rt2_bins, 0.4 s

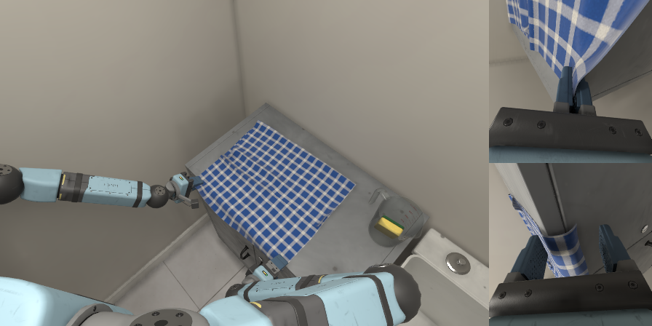R 295 -420 884, 60 -60 -53, -37 38 -85, 70. L 593 -138 908, 60 -60 -53, -37 38 -85, 2. Camera 78 -403 1839, 54 9 -84, 4 -100 -8

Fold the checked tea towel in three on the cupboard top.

0 129 127 122 128 128 128 53 128 128 128 128 128 128 254
